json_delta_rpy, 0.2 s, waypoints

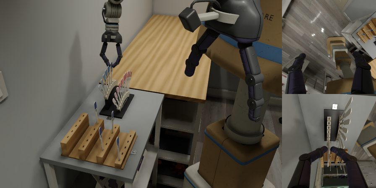R 222 -590 201, 18 23 -96, -71 71 4, 7, tips 0 -12 145, 0 12 146. L 369 177 536, 0 0 -100, 0 -100 0, 126, tips 0 75 146, 0 -74 147. Base. Camera 672 441 770, -43 -72 -54, -87 50 2

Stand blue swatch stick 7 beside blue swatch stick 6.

{"right": {"position": {"x": -0.3, "y": 0.2, "z": 0.6}, "grip": 0.10, "thumb": {"thumb_x": 0.0, "thumb_y": -2.5, "thumb_z": 0.0}, "index": {"index_x": 0.0, "index_y": 2.0, "index_z": 0.0}}, "left": {"position": {"x": -0.4, "y": 0.9, "z": 0.1}, "rotation": {"roll": -0.1, "pitch": -0.1, "yaw": 0.0}}, "base": {"forward": 0.0, "left": -0.1, "turn_left": 0.0}}
